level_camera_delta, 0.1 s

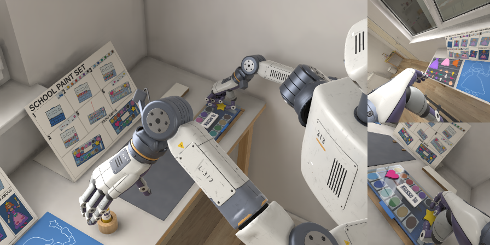R 126 1290 1419, -2 99 -14, -97 1 25, 21, tips 17 22 106, 17 72 108, 7 44 74, -10 40 66, -22 39 60. L -136 792 610, 0 100 0, 93 0 37, 96, tips 15 12 123, 21 -106 124, 4 -106 125, -13 -107 122, -28 -104 102. Base. Camera 1310, -1 69 72, 100 1 0

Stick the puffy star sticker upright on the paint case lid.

R499495499510500493499t500500500i500500500m500500501r500500500l500500500 L500500500
